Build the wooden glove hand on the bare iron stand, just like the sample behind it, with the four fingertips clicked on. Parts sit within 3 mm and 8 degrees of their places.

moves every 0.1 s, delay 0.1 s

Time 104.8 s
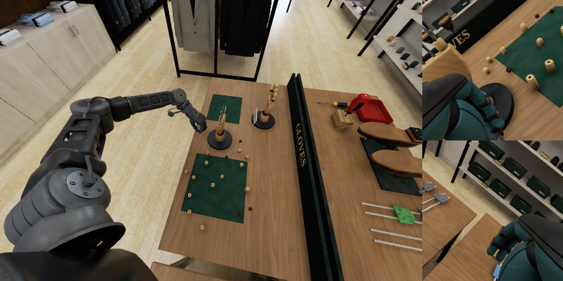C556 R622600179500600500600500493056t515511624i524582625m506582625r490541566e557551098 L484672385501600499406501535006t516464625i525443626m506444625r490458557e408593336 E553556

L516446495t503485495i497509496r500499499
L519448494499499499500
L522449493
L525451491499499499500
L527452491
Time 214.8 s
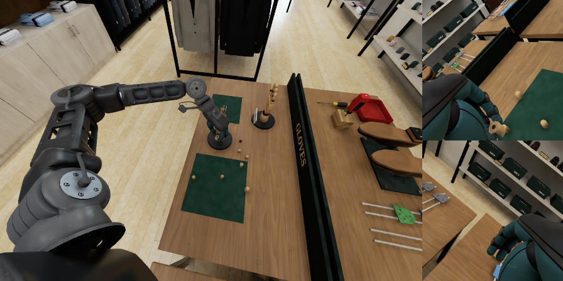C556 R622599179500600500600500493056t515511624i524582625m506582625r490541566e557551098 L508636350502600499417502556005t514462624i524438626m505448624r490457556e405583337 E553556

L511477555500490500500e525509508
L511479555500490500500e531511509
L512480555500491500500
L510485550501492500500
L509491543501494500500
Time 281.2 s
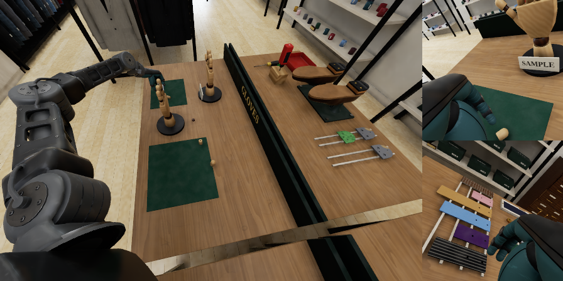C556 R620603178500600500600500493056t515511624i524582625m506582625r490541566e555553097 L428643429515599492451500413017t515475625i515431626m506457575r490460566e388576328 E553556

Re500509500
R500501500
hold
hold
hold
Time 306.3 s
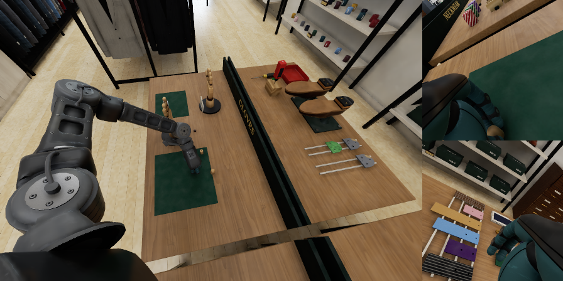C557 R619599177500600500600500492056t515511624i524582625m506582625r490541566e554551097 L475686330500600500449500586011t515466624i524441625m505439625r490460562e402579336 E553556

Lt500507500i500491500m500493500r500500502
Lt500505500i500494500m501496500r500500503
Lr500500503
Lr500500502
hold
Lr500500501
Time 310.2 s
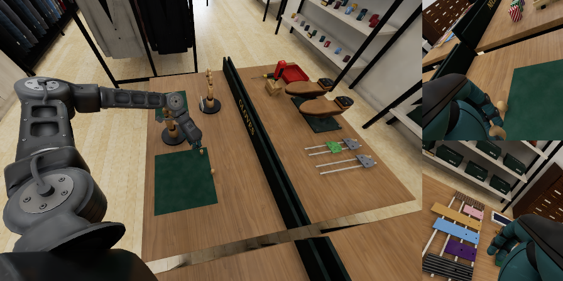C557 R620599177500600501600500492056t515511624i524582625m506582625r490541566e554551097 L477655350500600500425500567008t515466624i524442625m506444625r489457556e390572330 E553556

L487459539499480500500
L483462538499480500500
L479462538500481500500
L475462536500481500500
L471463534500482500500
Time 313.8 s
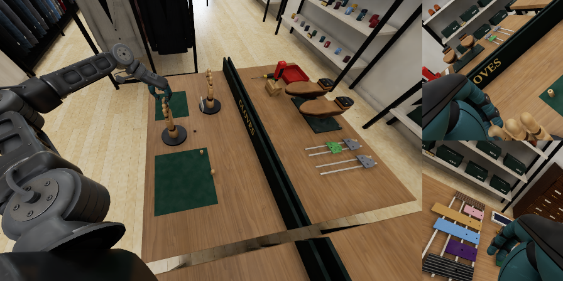C556 R619599177500600501600500492056t515511624i524582625m506582625r490541566e554551096 L444625389502600501400502498008t514466623i524443625m506443625r489457556e375571315 E553556

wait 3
L499511497
L499510497
L499506498
L500501499
L500497500
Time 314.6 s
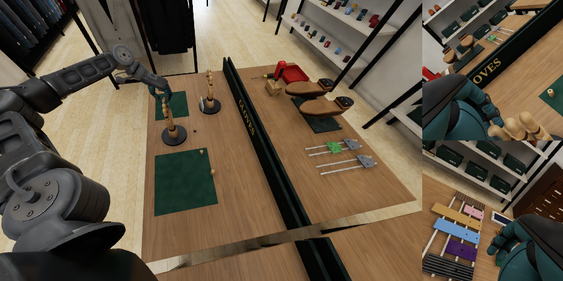C556 R619599177500600501600500492056t515511624i524582625m506582625r490541566e554551096 L444625389502600501400502498008t514466623i525443625m506444624r489457556e375571315 E553556

L500495500
hold
hold
L500498501
hold
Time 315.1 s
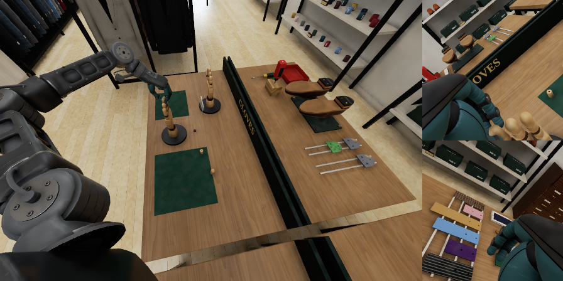C557 R620599177500600500600500492056t515511624i524582625m506582625r490541566e554551097 L444624389501600500400501498008t514465623i525442625m506443625r489457556e375571316 E553556

Lt502483494i497509497m500509496
L500501501t501494499i499503499m500503499
L500504501t500501500i500499500m500499500
Lt500503500i500497500m500497500
Lt500504500i500495500m500495500
Lt501508500i500490500m500489500r500502504
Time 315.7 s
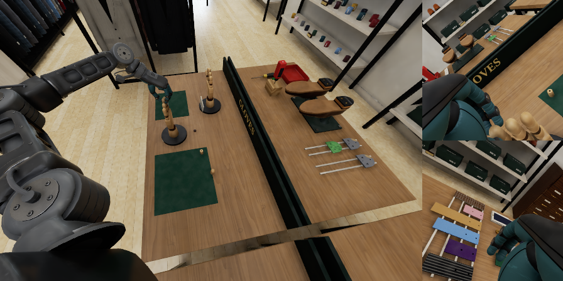C557 R619599177500600500600500492056t515511624i524582625m506582625r490541566e554551097 L444625390501600500400501498013t514468624i525440626m506441625r489457556e376571316 E553556

Li499493500m500491500r500501505
Lt501503500m500495500r501501505
L500499500r501501506
L500489499
L502479497500499500500r500501504
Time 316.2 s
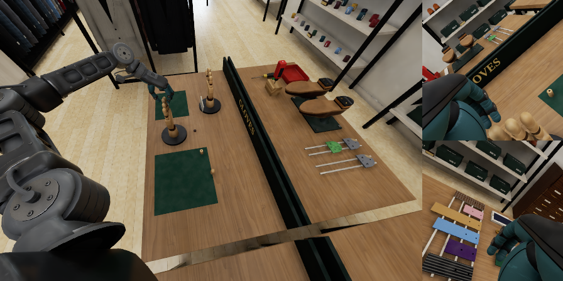C557 R619599177500600500600500492056t515511624i524582625m506582625r490541566e554551097 L444624390501600500400501498027t515474624i524432626m506432625r490459563e376571316 E553556

L513478489500496500500
L525487480500494500500
L534505473500492500500
L536522471500491500500e495500494
L535533470499490500500e496500496
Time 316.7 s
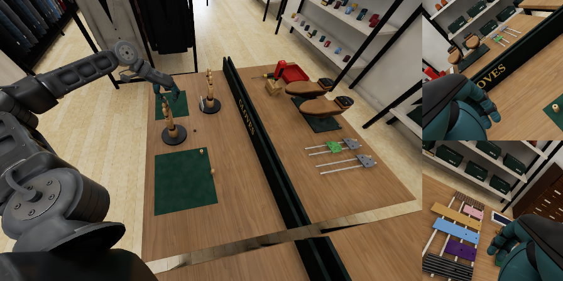C557 R620599177500600500600500492056t515511624i524582625m506582625r490541566e554551097 L455620381501600501401501489027t515474624i524432626m506432625r490460566e373569314 E553556

L534536471499489500500e500497500
L533538473500488500500e504495505
L532541475500488500500e508497510
L531542476500488500500e511499514
L529544476500488500500
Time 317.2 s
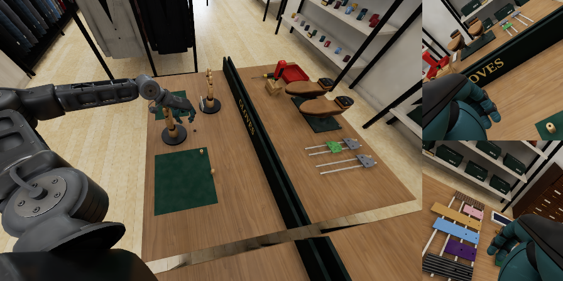C557 R619599177500600500600500492056t515511624i524582625m506582625r490541566e554551097 L471639367500600500405500469027t515474624i524432626m506432625r490460566e374568315 E553556

L528545477500489499500
L525546480500490499500
L520545485500491500500
L515542489500492500500
L508533494501495500500
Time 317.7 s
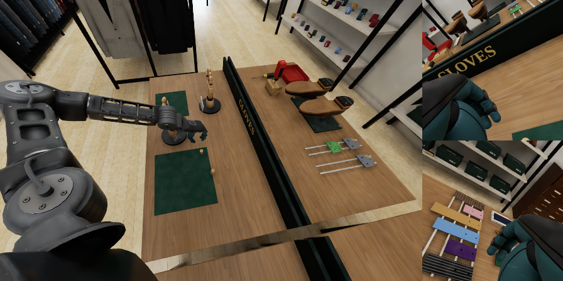C557 R620599177500600500600500492056t515511624i524582625m506582625r490541566e554551097 L484662357500600499412500453027t515474624i524432626m506432625r490460566e384570325 E553556

L503524497501497500500
L501515500
L500511500500499500500
L500506501
hold
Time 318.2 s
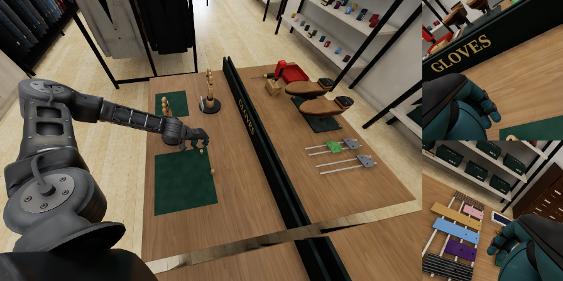C557 R620599177500600500600500492056t515511624i524582625m506582625r490541566e554551097 L485672355500600500414500450027t515474624i524432626m506432625r490460566e390573330 E553556

hold
hold
L501509499
L502519498
L502525497
L501523499t500496500i500506500m500505500
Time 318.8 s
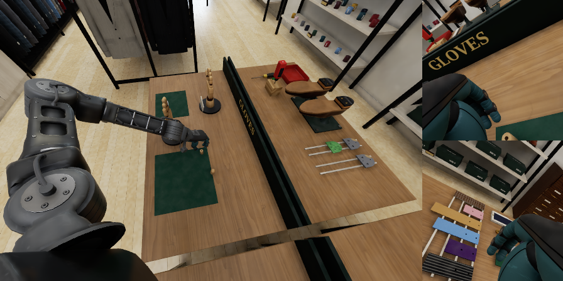C557 R620599177500600500600500492056t515511624i524582625m506582625r490541566e554551097 L486676355500600500414500449027t515474624i524432626m506432625r490460566e393574331 E553556

L500519499
L500513500i500506500m500505500
Lt500497500i500506500m500505500
Lt500497500i500506500m500505500
L500500500i500506500m500505500
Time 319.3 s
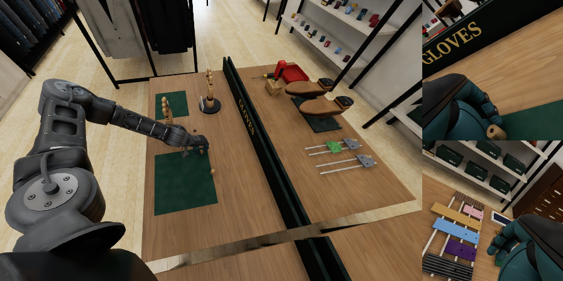C557 R620599177500600500600500492056t515511624i524582625m506582625r490541566e554551097 L486684354500600500414500450017t515470624i524439626m506438625r490460566e397577334 E553556

Li500507500m500505500
L500500500t500497499i500503499m500501499
Lt501490497i499504497m500504497r500499498
Lt502483495i498505497m500506496r500500497
Lt502483494i498506497m500507496r500500497
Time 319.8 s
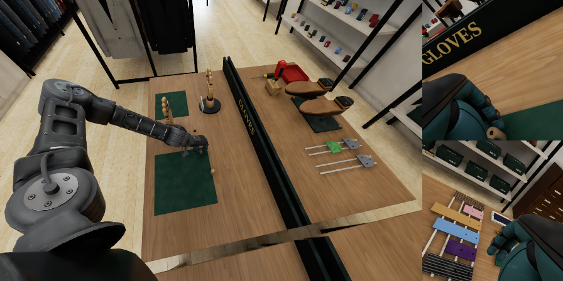C557 R619599177500600500600500492056t515511624i524582625m506582625r490541566e554551097 L486684355500600500414500450011t515469624i524445625m506442625r490460565e397577334 E553556

Lt501484495i498507498m500508497r500500497
Lt500486496m499510496r500500497
L500498500r500500497
L500490502499499500500r500499497
L500480505498499500500
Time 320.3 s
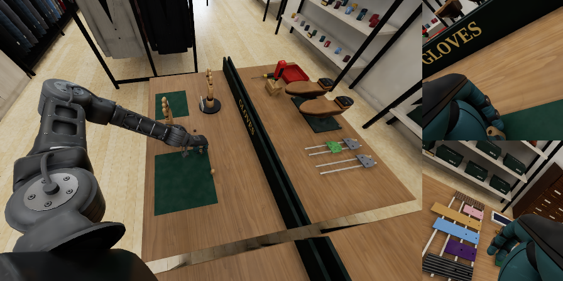C557 R620599177500600500600500492056t515511624i524582625m506582625r490541566e554551097 L486684354500600500414500450007t516466624i523446625m506442625r490460560e397576334 E553556

L500470515496497500500i499505498m500509496r500499497
L499464525494496500500
L498461536492494500500
L496463543491493501500t499486495r500499499
L493465545490493501500
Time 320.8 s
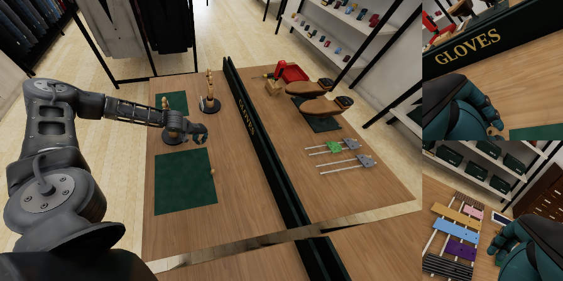C557 R619599177500600500600500492056t515511624i524582625m506582625r490541566e554551097 L485669364500600492417496444007t516466624i523446625m506442625r490458556e392573331 E553556

L490467546489493501500
L485469546488492500500
L482470546488491500500
L478471544488491500500
L475472543488491501500
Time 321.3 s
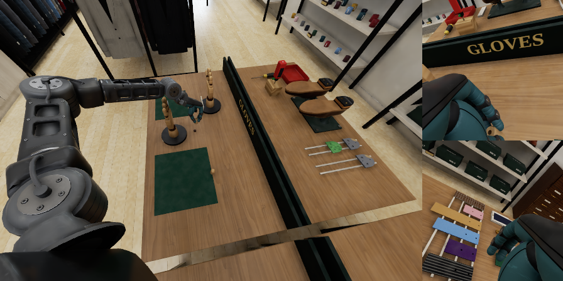C557 R619599177500600500600500492056t515511624i524582625m506582625r490541566e554551097 L479653387501596473426483435007t516466624i523446625m506441625r490457556e394572332 E553556

L470473541488491501500
L467475539488492501500
L462476536489492501500e518498511
Re499497500 L459477533489492501500e521496511
L456479529491493501500
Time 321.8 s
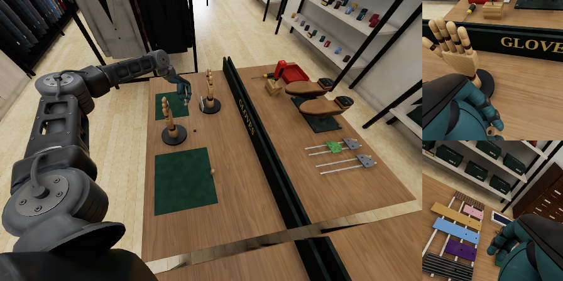C557 R619599177500600500600500492056t515511624i524582625m506582625r490541566e554550097 L464639407505589454436467430007t516466624i523446625m506441625r490457556e402572337 E553556

L455482524492494501500
L457489515493495501500t498486495i499504498m500510495r500499500
L465495507495496500500
L479502500
L491507496499499501500
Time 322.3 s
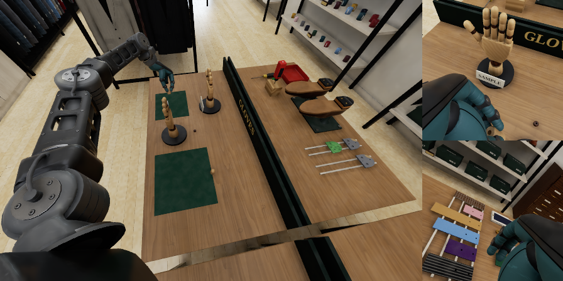C557 R620599177500600500600500492056t515511624i524582625m506582625r490541566e554550097 L444631417510582443443458429007t515466624i523446625m506441625r490457556e411572340 E553556

L499508494
L501507495
L500505497
hold
hold
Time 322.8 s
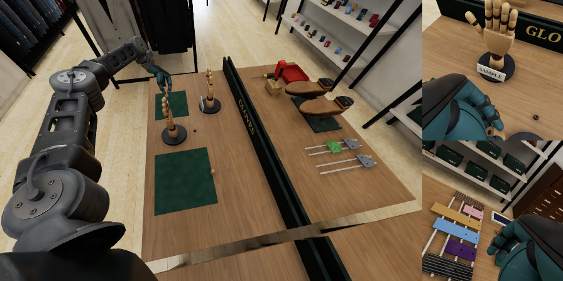C557 R619599177500600500600500492056t515511624i524582625m506582625r490541566e554550097 L441634415510581442444456429007t514466624i523446624m506441625r490457556e408572339 E553556

hold
L501506497t500486495i500503499
L502511494501501501500
L502513492
L502510493
L500506496
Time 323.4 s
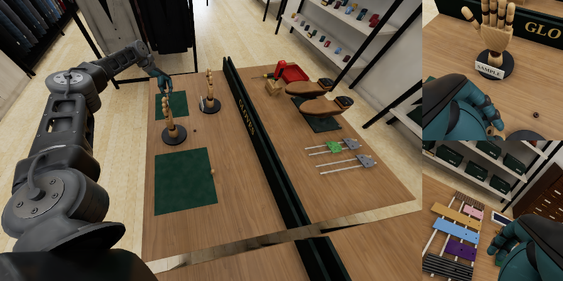C557 R619599177500600500600500492056t515511624i524582625m506582625r490541566e554550097 L442637413509582443444457429007t515465623i524447624m506441625r490457556e405573338 E553556

L500502498m499512494
hold
hold
L501509493500500501500
L502519486501501501500
